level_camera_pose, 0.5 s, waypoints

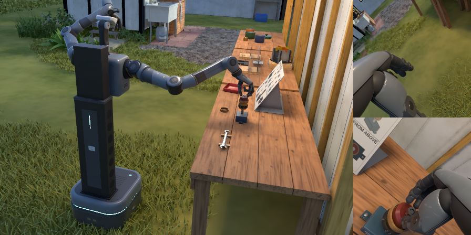R 444 698 1956, 1 100 -1, 99 -1 -13, 24, tips 17 26 124, 25 67 125, 6 67 124, -13 40 67. L -448 466 2688, 0 100 0, -30 0 -95, 96, tips 17 13 122, 29 -106 123, 6 -107 125, -18 -107 121. Base. Camera 1719, 2 41 91, 100 -4 0
R611675739501600499599499487024t500500500i500500500m500500500r500500500 L388617922500600500470500405096t500500500i500500500m500500500r500500500 B500500500

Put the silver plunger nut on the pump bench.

R611675739501600499599499487000t500507500i498487499m500492500
